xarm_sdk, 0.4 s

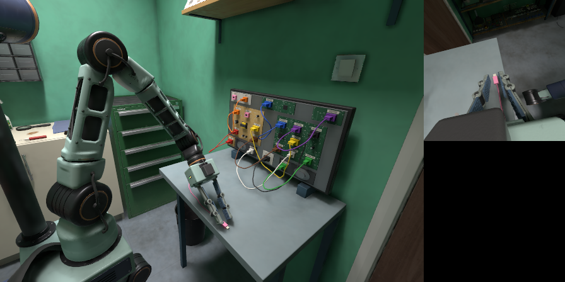R 356 -193 37, -6 -72 -69, -100 8 0, 25. Base. Camera -14 -516 488, 65 67 -37, 72 -69 2
arm.set_servo_cartesian([355.9, -192.7, 36.8, 179.8, -46.1, -94.4])
arm.set_gripper_position(154)
base.move(0.0, 0.0, 0.0)

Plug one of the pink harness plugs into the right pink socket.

arm.set_servo_cartesian([355.5, -191.5, 24.4, 179.6, -46.1, -93.4])
base.move(0.2, 0.0, 0.0)
